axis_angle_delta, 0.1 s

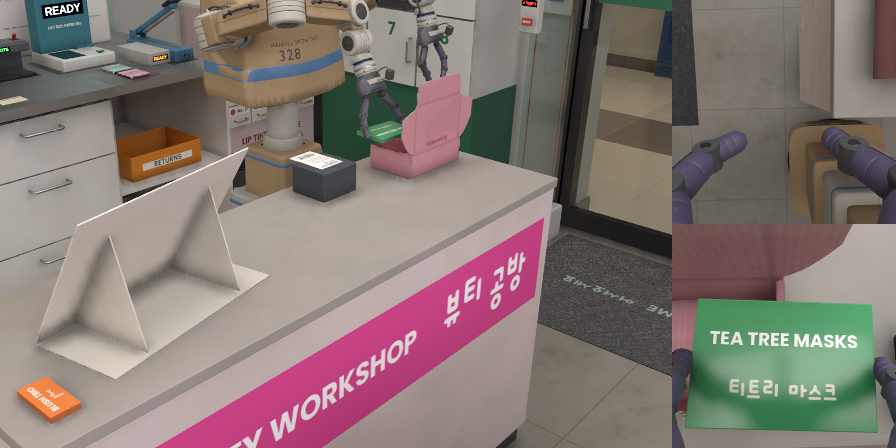R 481 -97 120, 46 -3 -88, -8 -100 0, 125, tips 0 -71 147, 0 70 147. L 387 260 177, 26 0 -96, 1 -100 0, 52, tips 0 35 146, 0 -34 147. Base. Camera 1735 -1714 775, -60 68 -41, 75 66 0

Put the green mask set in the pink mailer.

right position: 0.5 4.2 -0.3; rotation: -0.16 -0.27 0.95 1.7; gripper: 11.0; thumb: 0.0 0.7 0.2; index: 0.0 -1.1 0.3
left position: 0.0 0.0 0.0; gripper: 5.3; thumb: 0.0 0.1 0.0; index: 0.0 0.0 0.0
